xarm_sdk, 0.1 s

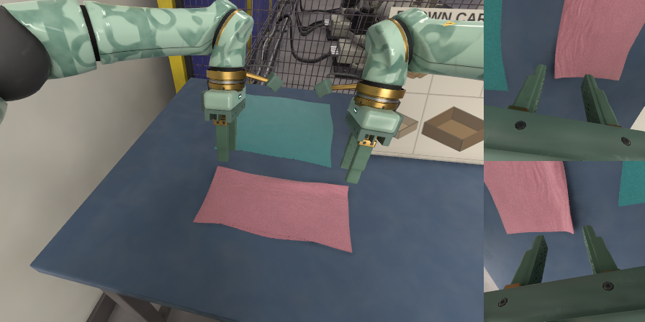R 596 -114 58, -30 5 -95, 95 -1 -30, 44. L 600 121 59, -31 -4 -95, -95 3 31, 44. Base. Head 12 44. Camera 255 17 375, 70 15 -70, 21 -98 0
right.set_servo_cartesian([596.0, -114.1, 57.6, -162.3, -2.8, 88.6])
right.set_gripper_position(342)
left.set_servo_cartesian([600.2, 121.5, 58.7, 162.1, -2.9, -90.9])
left.set_gripper_position(340)
base.move(0.0, 0.0, 0.0)
head.move(12.1, 44.1)

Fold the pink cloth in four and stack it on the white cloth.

right.set_servo_cartesian([596.9, -114.3, 61.2, -162.6, -2.8, 88.6])
left.set_servo_cartesian([600.8, 121.5, 62.0, 162.6, -2.9, -91.0])
